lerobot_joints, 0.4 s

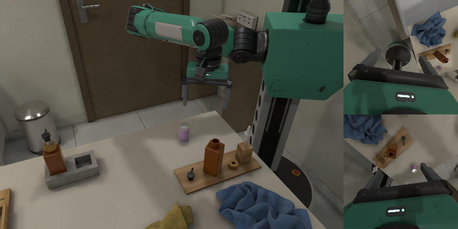R joints 143 71 -122 120 -67 98 -134, 439 -375 287, 0 0 -100, 0 -100 0, 110. L joints 122 20 -96 84 -61 98 -115, 572 45 374, 0 0 -100, 0 -100 0, 110. Torso joints 564. Base. Camera 1118 -375 740, -79 -12 -60, -14 99 -1
{"right_j1.pos": 142.6, "right_j2.pos": 70.9, "right_j3.pos": -121.8, "right_j4.pos": 119.5, "right_j5.pos": -67.2, "right_j6.pos": 98.5, "right_j7.pos": -134.3, "right_grip.pos": 100, "left_j1.pos": 122.0, "left_j2.pos": 20.2, "left_j3.pos": -96.4, "left_j4.pos": 84.4, "left_j5.pos": -60.7, "left_j6.pos": 97.8, "left_j7.pos": -115.4, "left_grip.pos": 100, "t1.pos": 563.8, "forward.pos": 0.0, "left.pos": 0.0, "turn_left.pos": 0.0}

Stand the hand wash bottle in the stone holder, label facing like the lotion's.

{"right_j1.pos": 141.1, "right_j2.pos": 70.3, "right_j3.pos": -122.4, "right_j4.pos": 120.6, "right_j5.pos": -68.1, "right_j6.pos": 96.2, "right_j7.pos": -119.1, "right_grip.pos": 43, "left_j1.pos": 122.0, "left_j2.pos": 20.2, "left_j3.pos": -96.3, "left_j4.pos": 84.4, "left_j5.pos": -60.7, "left_j6.pos": 97.8, "left_j7.pos": -115.4, "left_grip.pos": 100, "t1.pos": 563.8, "forward.pos": 0.1, "left.pos": -0.2, "turn_left.pos": 0.0}
